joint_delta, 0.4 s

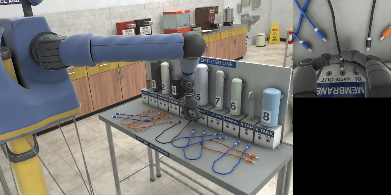R joints 90 38 -117 91 -58 -6 54, 827 -264 39, 11 1 -99, 1 100 2, 4, tips 0 -16 158, 15 5 160, -15 14 159. Torso joints 858. Camera -225 -1323 788, 52 77 -36, 81 -59 -8

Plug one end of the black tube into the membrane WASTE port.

R495503505502519470505496t500504498i500497498m500497499
